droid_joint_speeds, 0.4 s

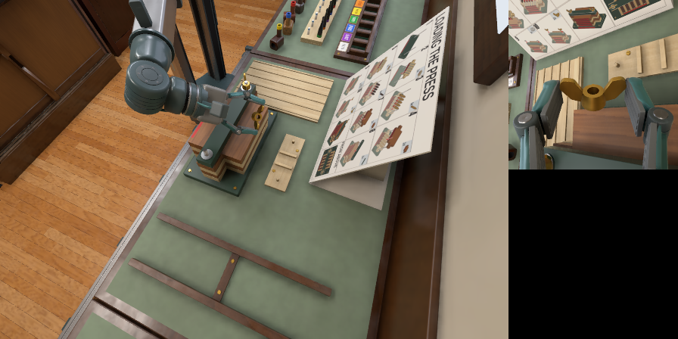R joints 42 87 173 174 57 -93 -48, 764 -386 165, 51 67 -54, 31 -72 -62, 56. Torso joints 641. Base. Camera 1015 -627 580, -34 30 -89, 73 69 -4

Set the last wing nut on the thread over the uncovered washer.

[0.30, -0.19, 0.042, 0.042, 0.73, -0.06, -1.39, 0.51, 0.000, 0.000, 0.000, 0.000]
